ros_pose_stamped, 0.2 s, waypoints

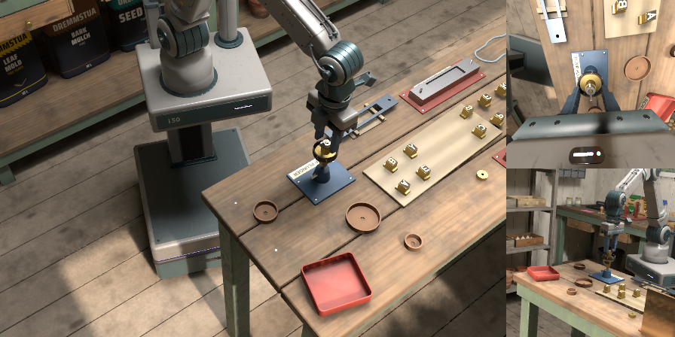R 503 241 960, 0 -1 -100, 93 37 0, 40. Camera 1253 -134 1890, -60 16 -78, 26 97 0
pose: {position: {x: 0.5029, y: 0.2413, z: 0.9603}, orientation: {x: 0.563, y: 0.826, z: -0.003, w: 0.002}}
gripper: {position: 0.0397}

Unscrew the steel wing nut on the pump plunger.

pose: {position: {x: 0.5030, y: 0.2413, z: 0.9567}, orientation: {x: 0.563, y: 0.826, z: -0.004, w: 0.003}}
